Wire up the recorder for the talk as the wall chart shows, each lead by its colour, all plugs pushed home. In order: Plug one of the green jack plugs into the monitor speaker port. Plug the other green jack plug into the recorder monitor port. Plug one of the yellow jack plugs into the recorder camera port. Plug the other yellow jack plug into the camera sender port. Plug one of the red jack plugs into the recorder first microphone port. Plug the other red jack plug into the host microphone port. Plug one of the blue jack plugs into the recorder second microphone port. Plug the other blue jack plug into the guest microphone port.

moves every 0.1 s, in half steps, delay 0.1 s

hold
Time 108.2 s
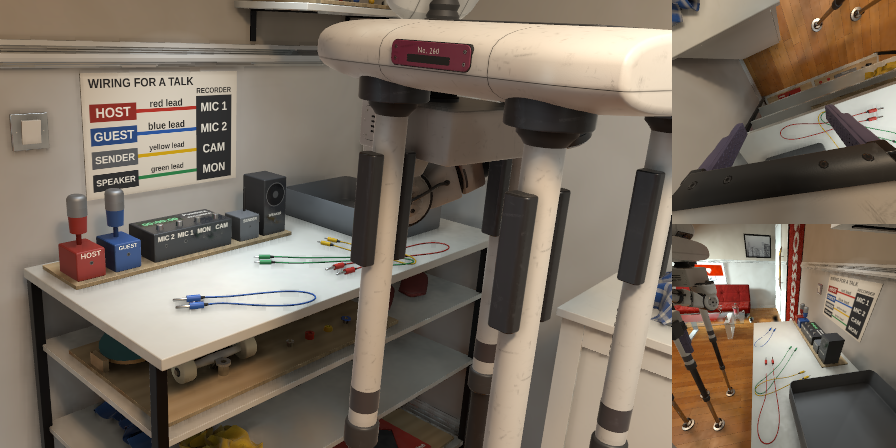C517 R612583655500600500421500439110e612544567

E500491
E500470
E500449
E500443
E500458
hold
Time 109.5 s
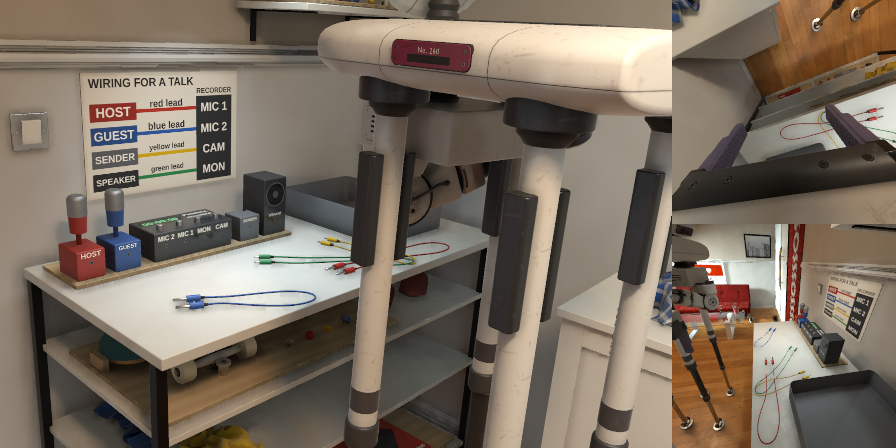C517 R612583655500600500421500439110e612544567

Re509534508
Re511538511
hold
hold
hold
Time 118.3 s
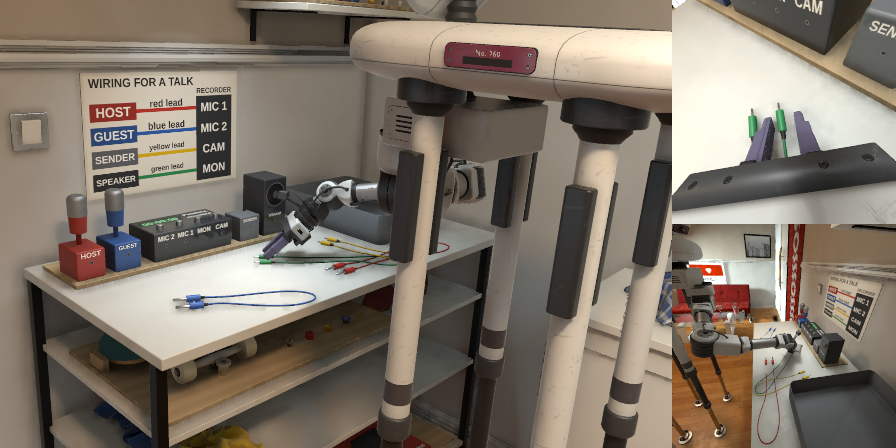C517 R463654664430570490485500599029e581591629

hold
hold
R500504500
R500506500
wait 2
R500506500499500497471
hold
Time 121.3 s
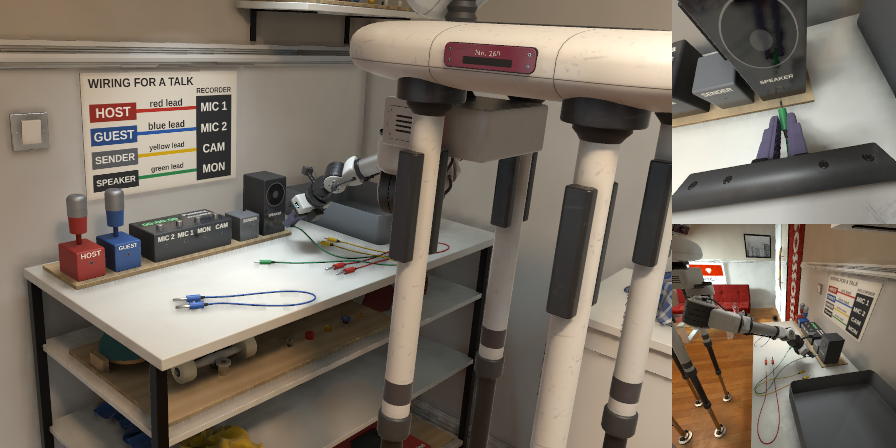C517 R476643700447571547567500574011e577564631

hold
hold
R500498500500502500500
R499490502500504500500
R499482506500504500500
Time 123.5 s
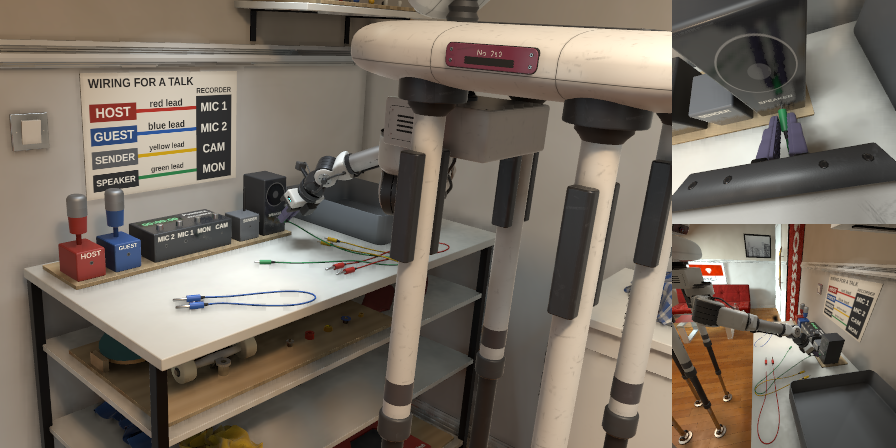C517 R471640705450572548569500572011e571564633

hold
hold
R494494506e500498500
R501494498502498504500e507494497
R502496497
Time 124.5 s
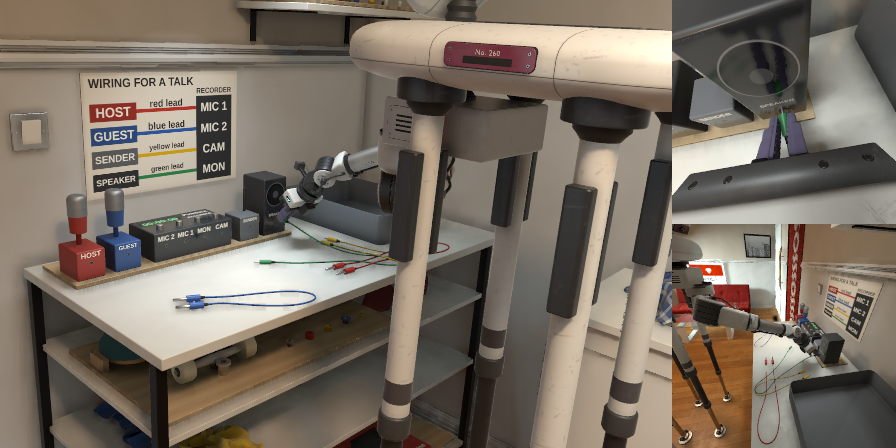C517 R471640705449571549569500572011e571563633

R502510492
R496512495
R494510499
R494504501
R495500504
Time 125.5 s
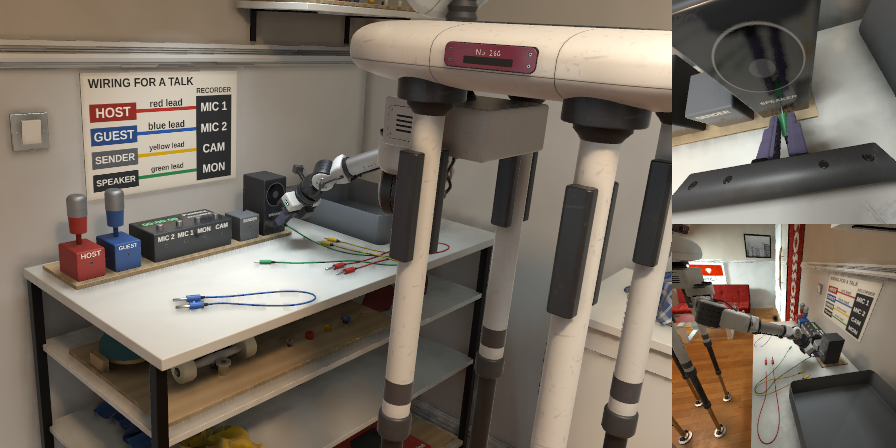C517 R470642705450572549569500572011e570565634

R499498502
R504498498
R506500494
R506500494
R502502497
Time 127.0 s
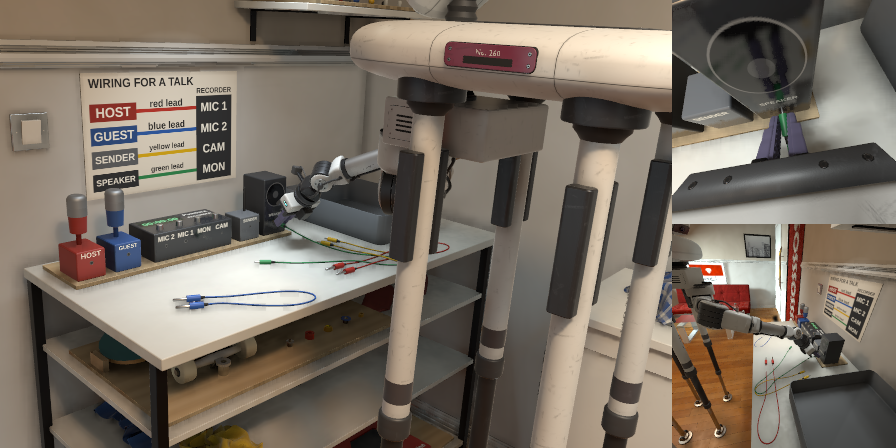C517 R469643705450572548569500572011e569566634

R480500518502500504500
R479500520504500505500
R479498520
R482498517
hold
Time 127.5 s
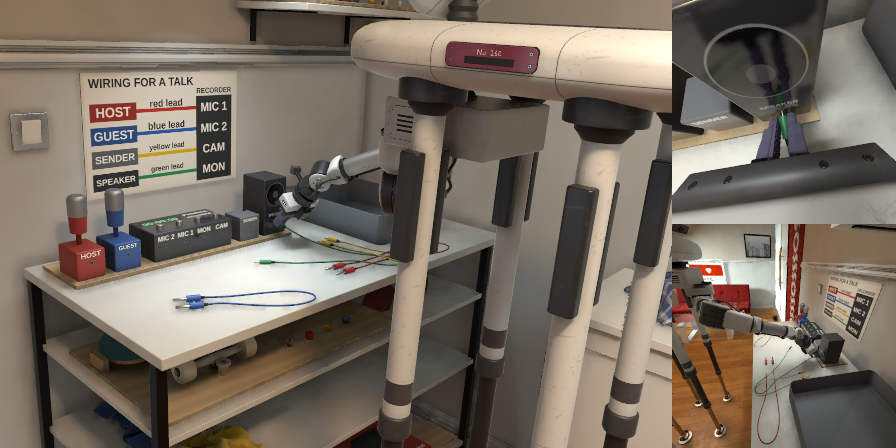C517 R468644706450572548569500572011e568566635

hold
R491498506503500502500e494496501
R500500500499500497500e496488500
R501500498494500491500e482480503
R500498500486500484500
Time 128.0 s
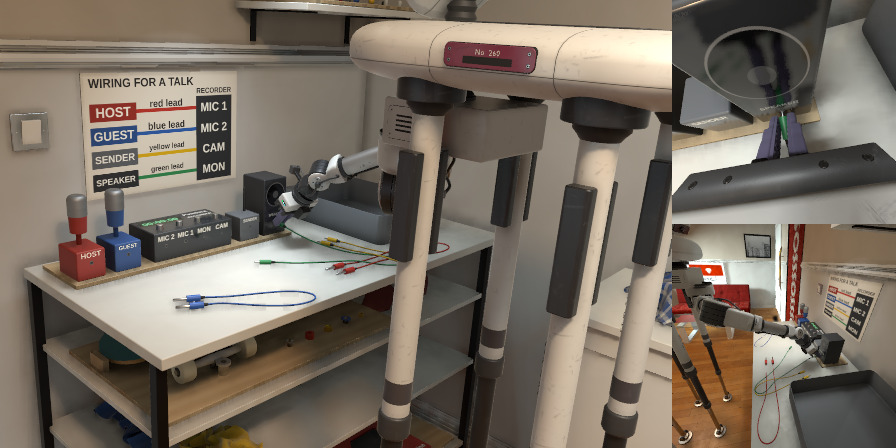C517 R468643706452574547569500572011e566563635

R500498500483500482500
R499498502484500483500
R496498502490500489500
R494500506
hold
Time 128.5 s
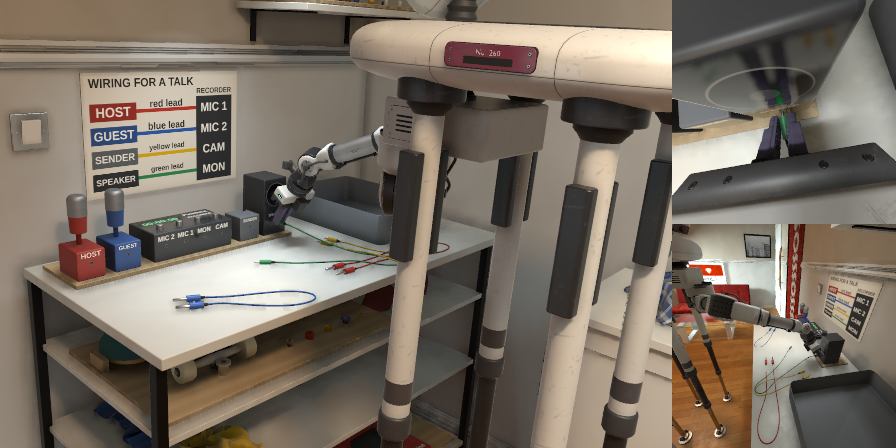C517 R468643706461584538569500572011e560561636

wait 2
R499500502500500500514
R500500500
R500500500504500505500
R501500498508500510500
R504500498516500517500
R507502497520500521500
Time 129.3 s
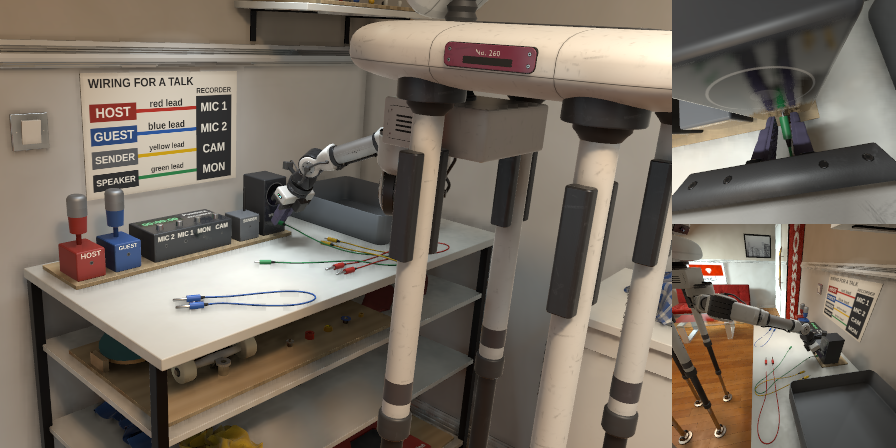C517 R468643706457581541569500572025e563561635

R506504494523500524500
R503502495521500523500
R500500496516500519500
R503498499512500515500e536554491
hold
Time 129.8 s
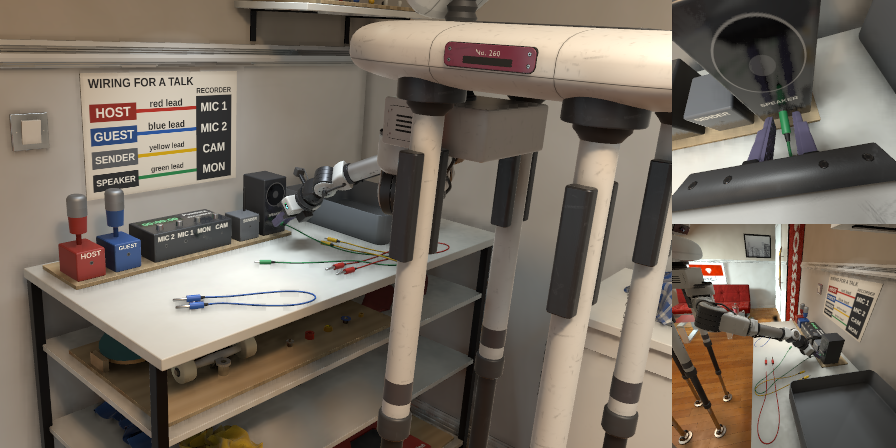C517 R469643705444564553569500572025e574572633

R500498500
hold
hold
R500500500500500500475
hold
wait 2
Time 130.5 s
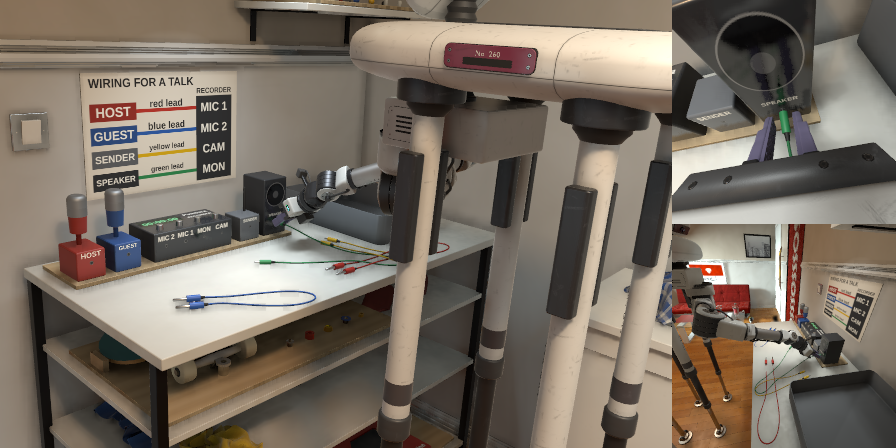C517 R469643705443561555569500572016e575572633

hold
hold
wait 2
R500502500496500495500
R500500500490498489500
R500500500488498485500
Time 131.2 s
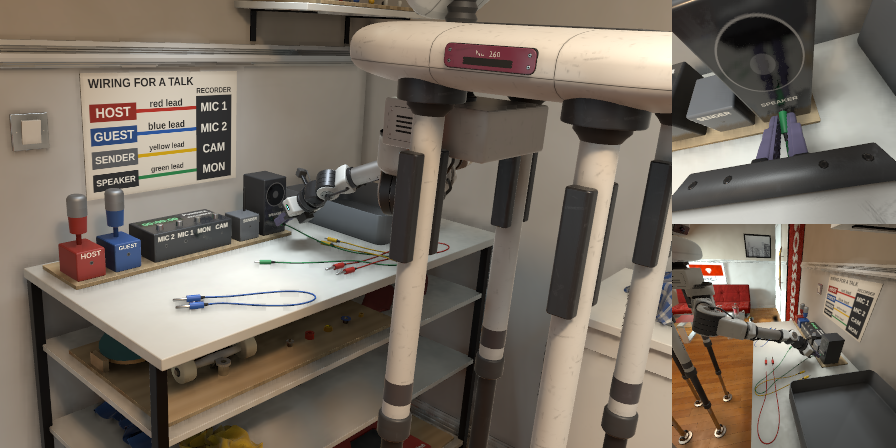C517 R469643705445565552569500573011e572567633

R499500502488500488500
R494500506493502493500
R489502510
R484502514502500501500
R482502517
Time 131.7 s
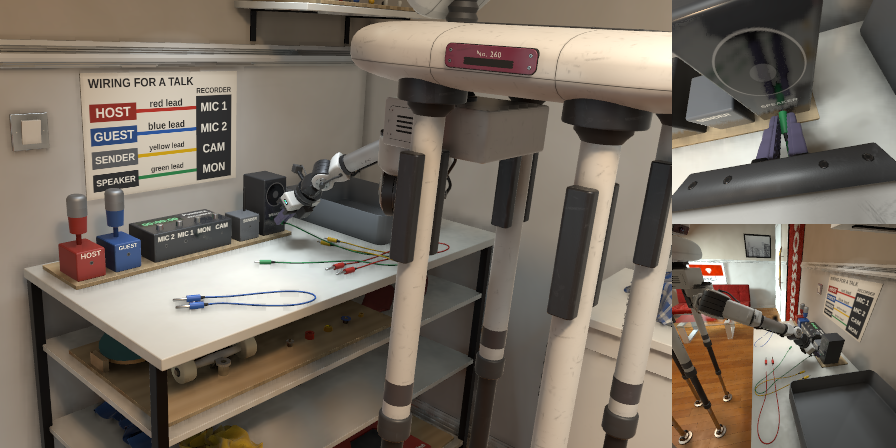C517 R469642706449571548569500573011e565558634

R483502516503500502500
hold
hold
R490500508
hold
R496500502500500500500
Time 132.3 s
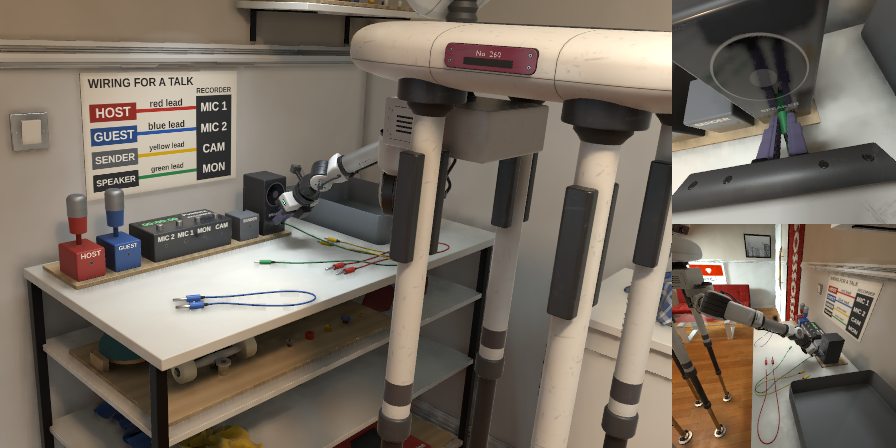C517 R468642707449570549569500572011e564559635

R502498497
hold
R502498497
hold
hold
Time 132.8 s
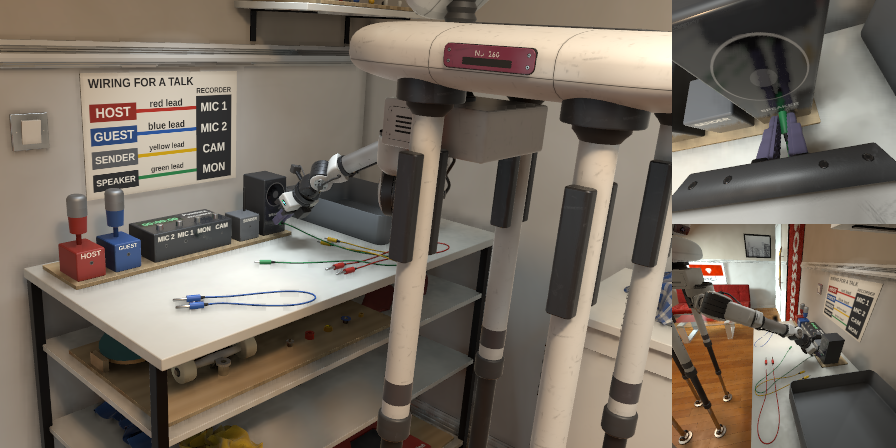C517 R468643707449570549569500572011e565559634

R502498497498500499518
hold
hold
hold
hold
hold
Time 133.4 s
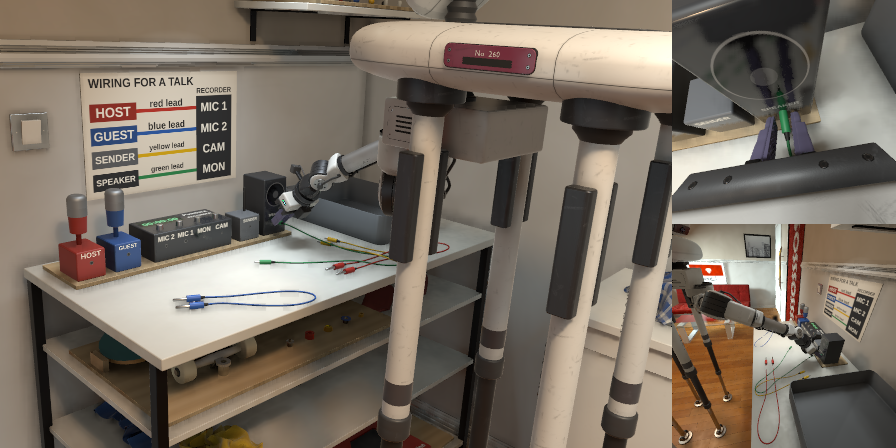C517 R468642706449571549569500572029e565558634

R505494496
R512482488
R520468479502494501500e530478486
R524458468502486501500e546478479
R522462457500474500500e557494476
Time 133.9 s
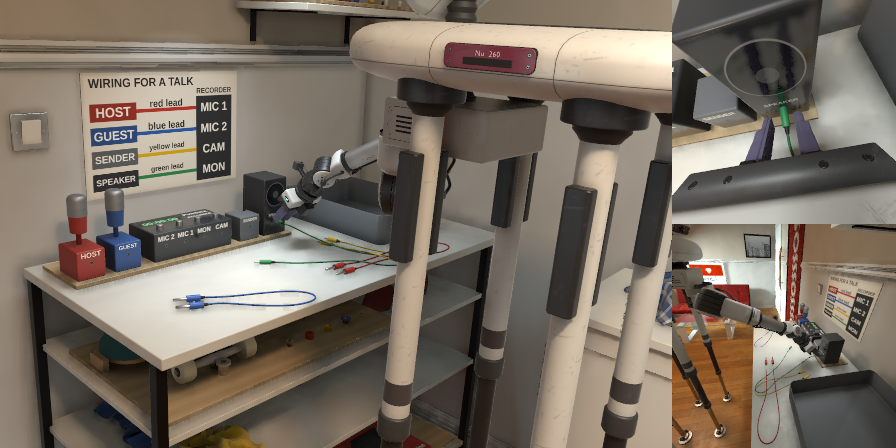C517 R471638703448570548567500574029e571554631

R513474449498462499500e556518481
R503490434500452500500
R496502415499446502500
R493514397499444502500
R490522386499442502500
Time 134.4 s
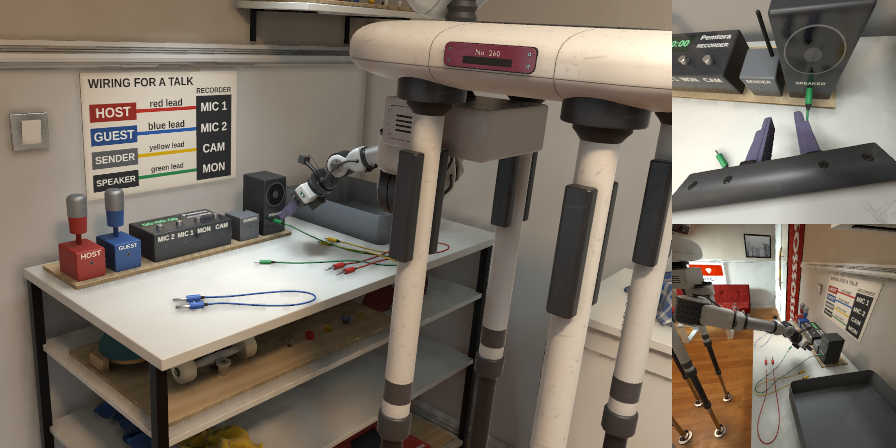C517 R473634686434571525535500594029e586567626

R489528381500442500500
R491530382500446500500
R493528397500454500500
R496522427499466502500
R497512456499480502500
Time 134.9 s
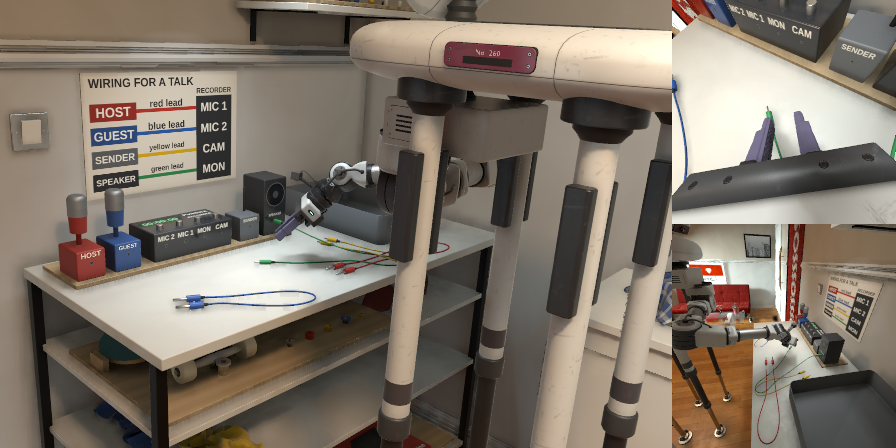C517 R470641657430571493490499599029e591582623

R500506481498492499500
hold
R500500500
hold
R491508499
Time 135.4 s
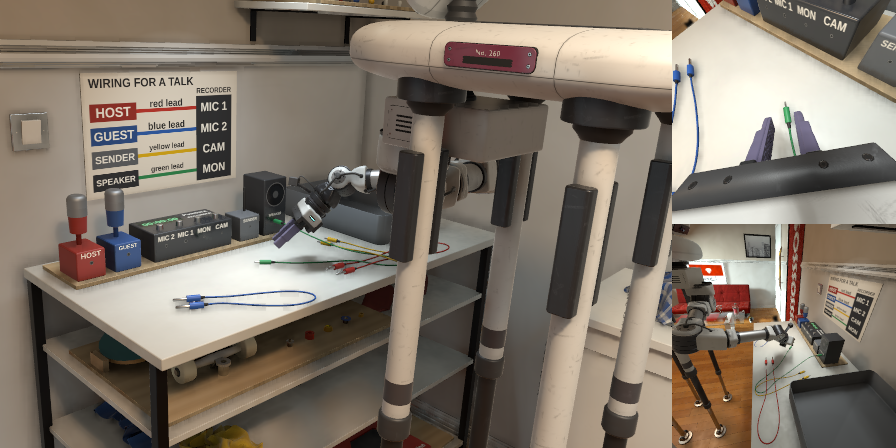C517 R470642653430571488484500599029e591583623

R478526498
R470542496
R472548497500502500500
R479542496
R491534499
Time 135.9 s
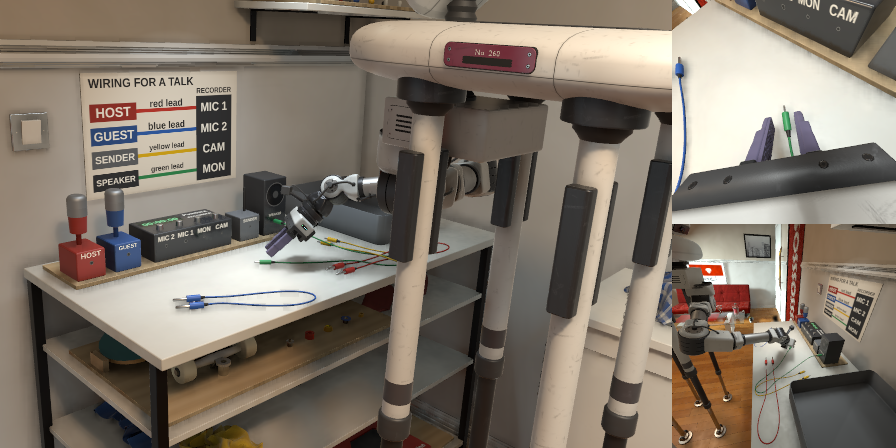C517 R464650653430571489484500599029e586587626

R497524501
R500514500
R501506498
hold
hold
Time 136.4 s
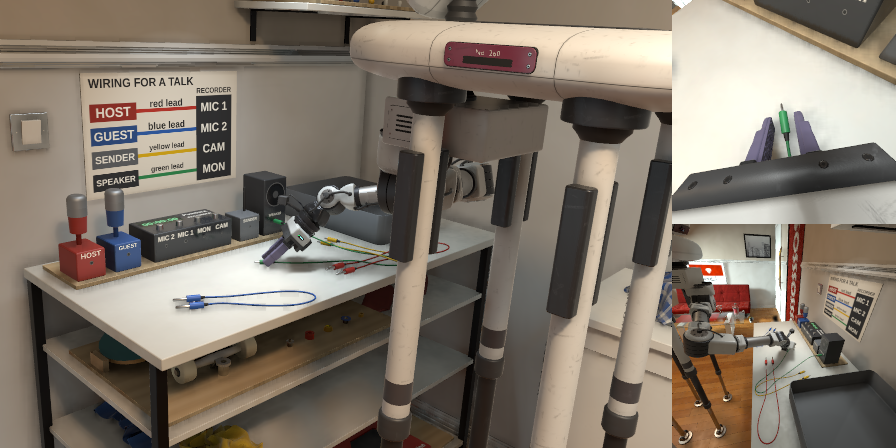C517 R464654653430571489485500599029e585589627

R500502500500500500471
hold
hold
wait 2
R499502497
hold
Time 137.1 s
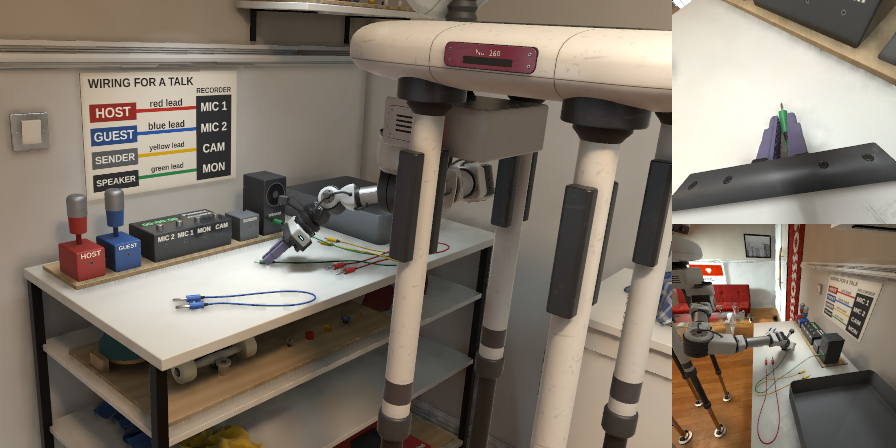C517 R464654653430570490485500599010e585589626

hold
R499486497
R498468499500502500500
R493450500500512500500
R487448502499524497500
R481462500499532497500
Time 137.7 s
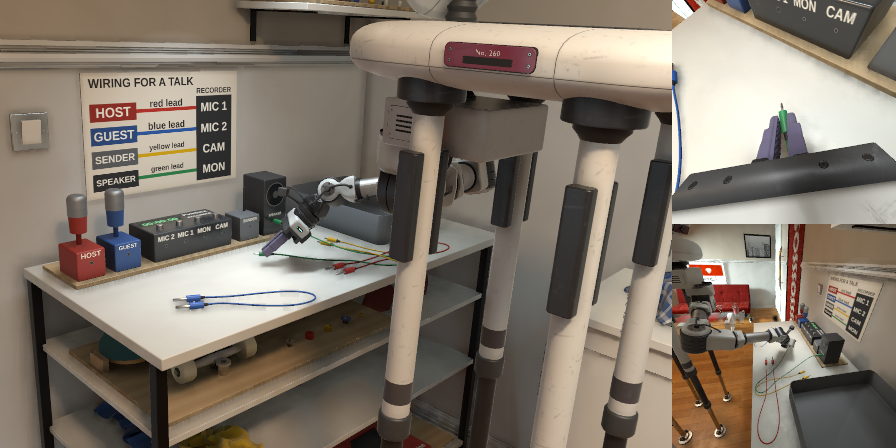C517 R462646653430571495493500600010e585580627

R478482501500534500500
R478490498500534500500e462422512
R473492495500536500500e478484510
R466494493499538502500e492558509
R463496499499540502500
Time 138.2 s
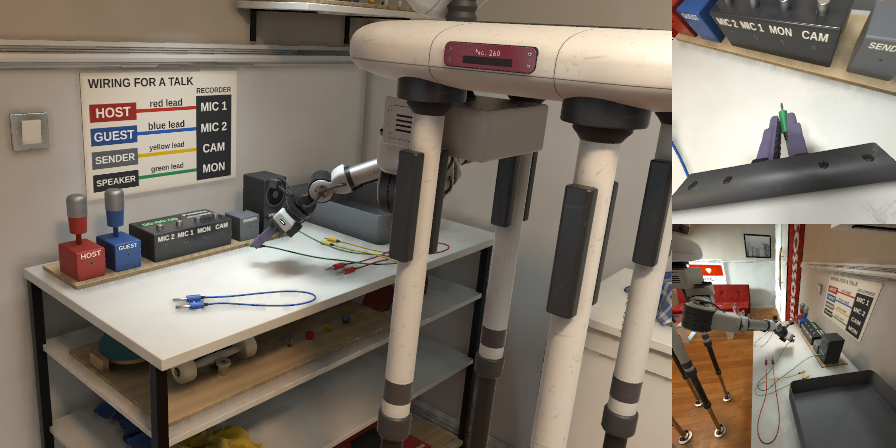C517 R456643652432571517524500597010e579570630

R451492500501548503500
R436488498502554501500
R423490502502554501500
R418496508500546500500e383544529
R432504512500532500500
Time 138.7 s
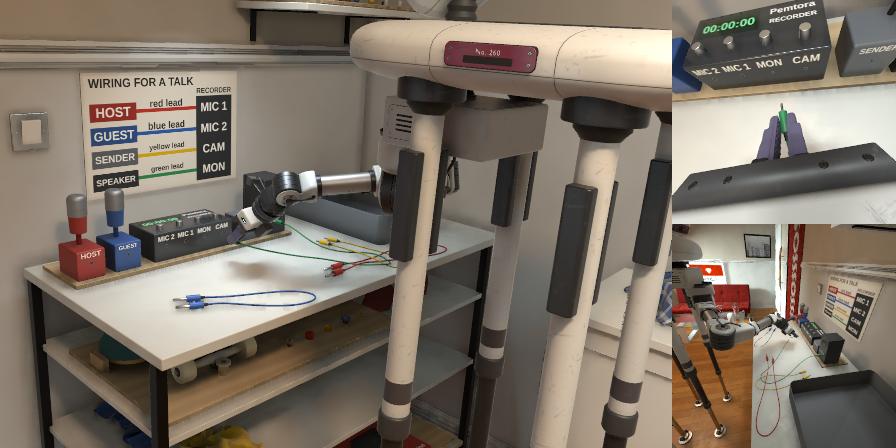C517 R439641653445570544563500578010e560591636

R454508514500518500500
R478508510
R492504505500502500500
hold
hold
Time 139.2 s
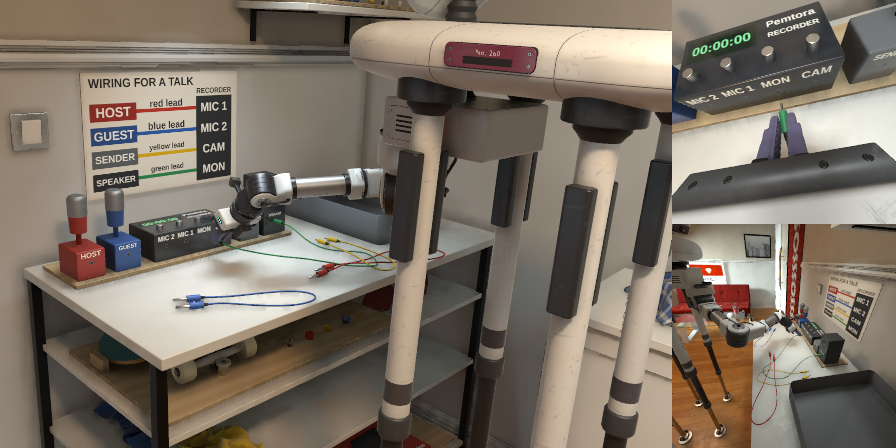C517 R433642655449570549569500572010e552593638

hold
hold
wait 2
R490502505
R480502514
R478502517
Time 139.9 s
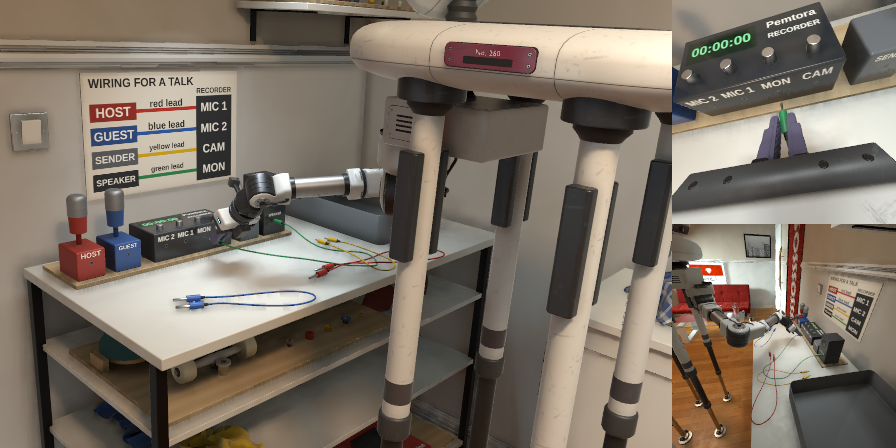C517 R431642656448571549569500573010e550593638

R483500516
R488500512
R490500508
R491500506
R493500507
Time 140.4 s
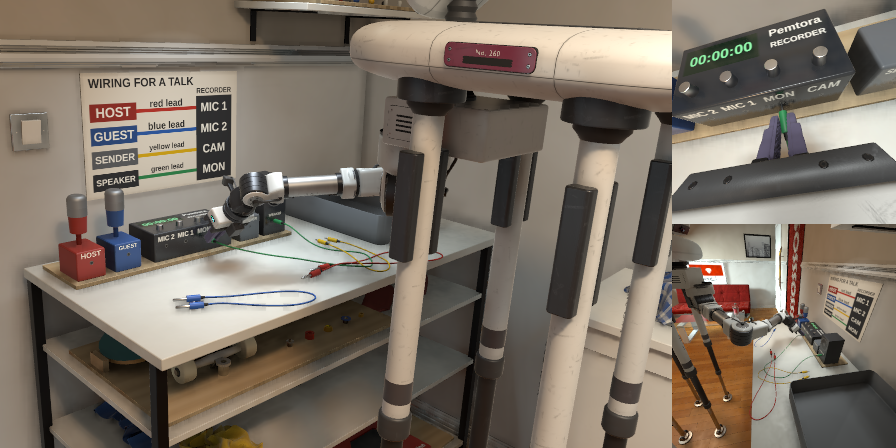C517 R428643659449571549569500572010e547593638

hold
hold
hold
R490500508
R483500513
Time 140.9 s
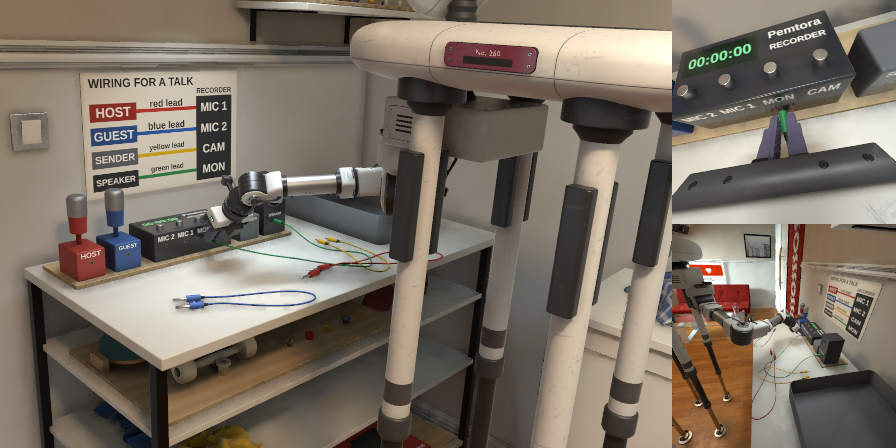C517 R427642660449571549569500572010e546593638

R482500515502500501500
R483502513
R485502512504498505500
hold
R490500508
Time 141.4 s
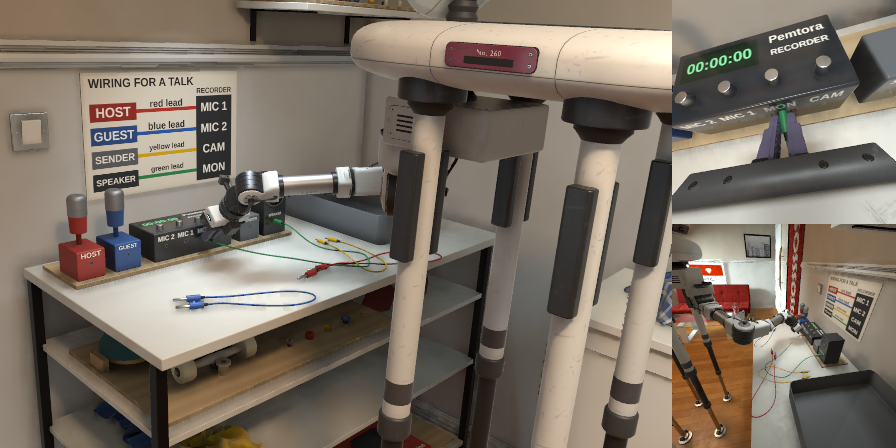C517 R425643662449570549569500572010e545593638

hold
hold
R495500504502500501500
R501500498500500500500
R502500497
Re502492501
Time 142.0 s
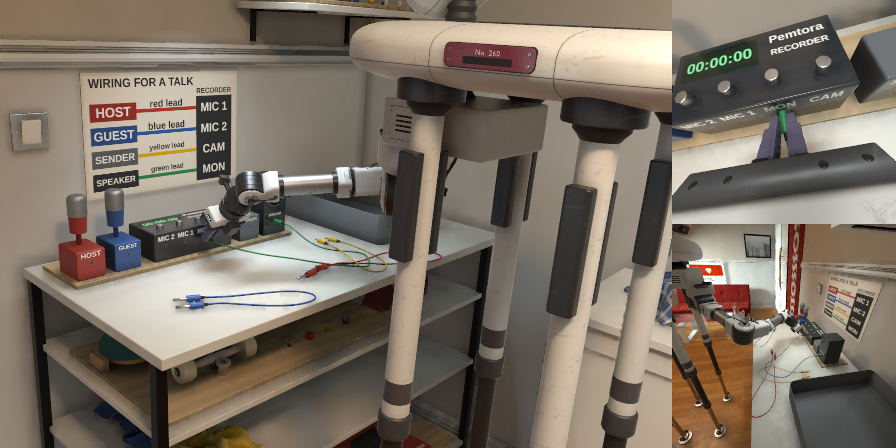C517 R425643662449571549569500572010e545593639

hold
hold
R502500497498500499519
hold
hold
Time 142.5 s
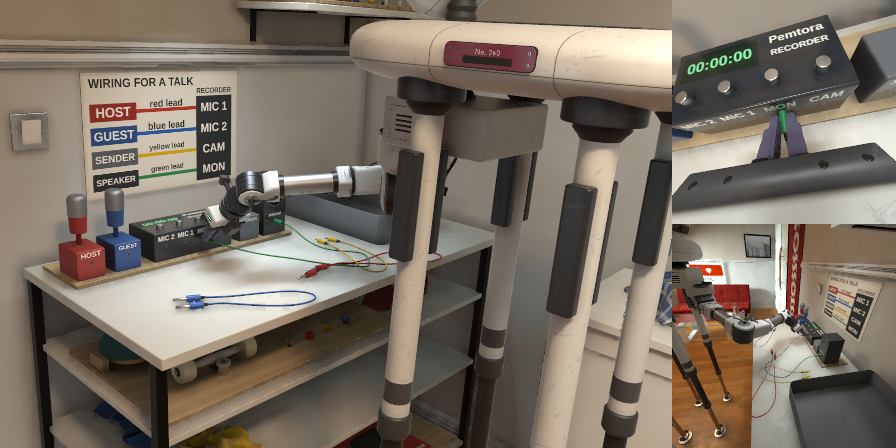C517 R425643662449571549569500572010e545592639

hold
hold
hold
hold
R506490494
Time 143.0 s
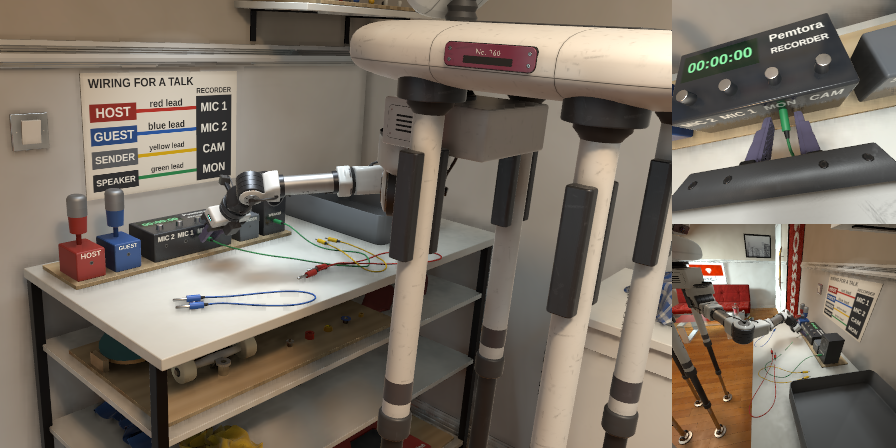C517 R426643661449571549569500572029e545592639

R517476487
R537462485500498500500
R558454489500496500500
R582462508500492500500
R597480529500490500500
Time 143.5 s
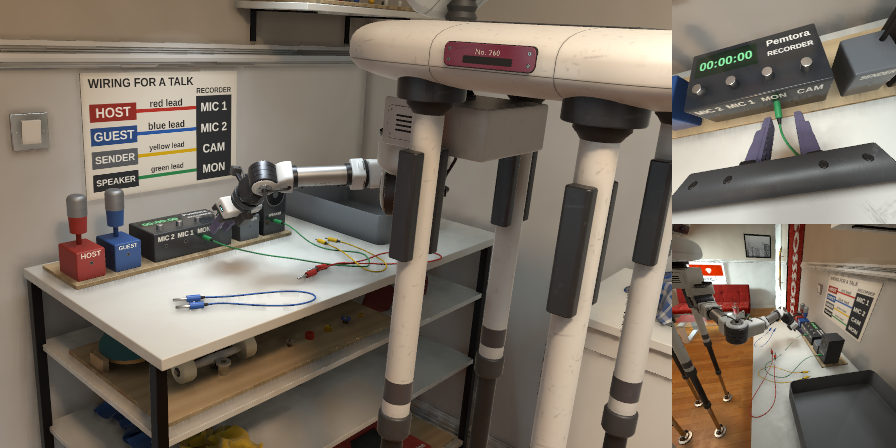C517 R437634659447571547567500574029e558587638

R607500547500490500500e616482468
R609510555500488500500e614482460
R610514558500488500500e605478454
R610516558500488500500e595472453
R610516558500488500500e580466453
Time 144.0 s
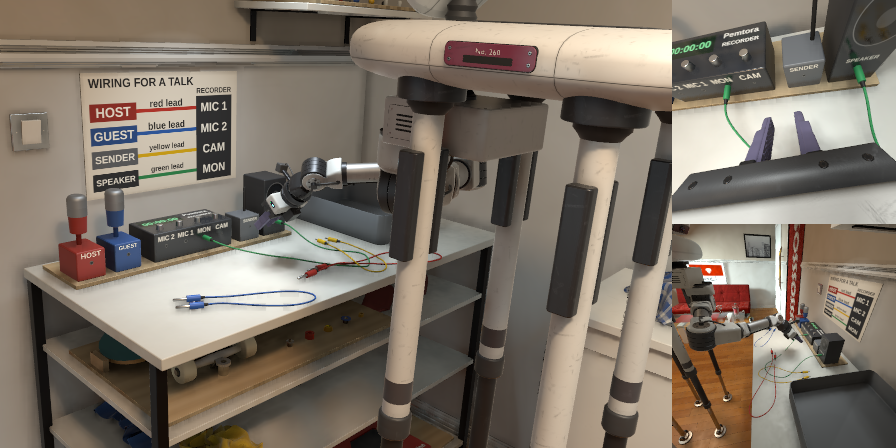C517 R466636672443571542559500581029e586581627

R610514558500490500500e570464454
R609512560500490500500
R610516558500490500500
R605518558500492500500
R599516556
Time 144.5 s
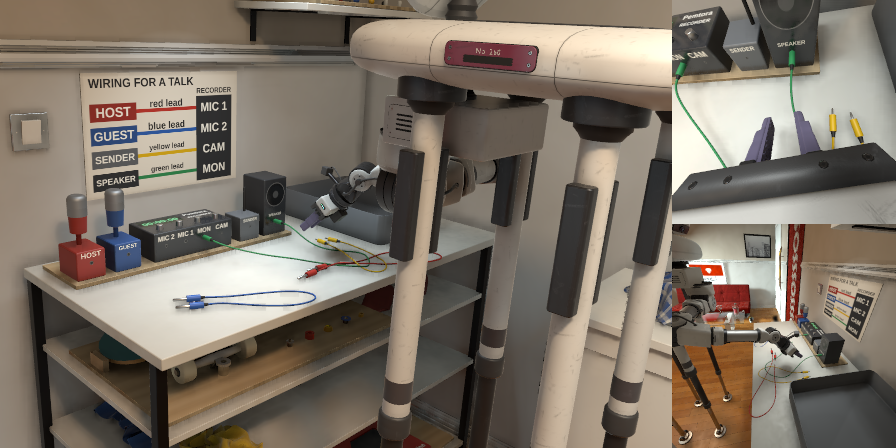C517 R495640687439571537552500586029e601575615

R580514545500496500500
R557510530
R530506516
hold
R502500501
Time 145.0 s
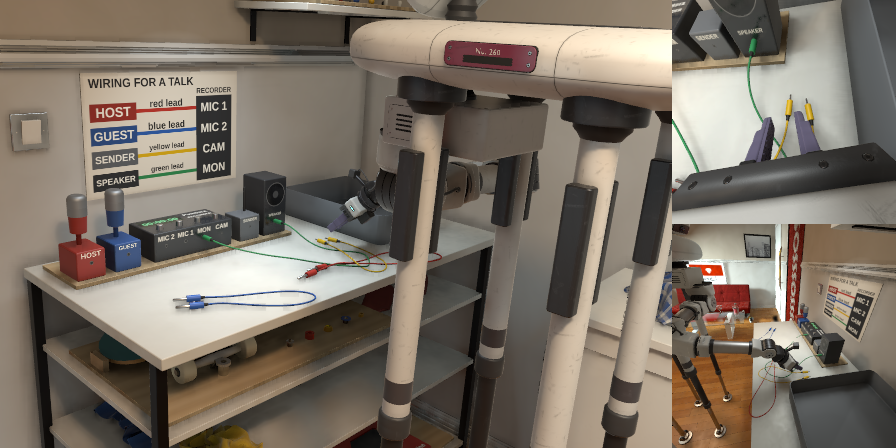C517 R508642694439571535550500587029e606581611

hold
hold
R487514510500512500500
R468532525500528500500e466474536
R459542529500536500500e457486544
R465544526500538500500
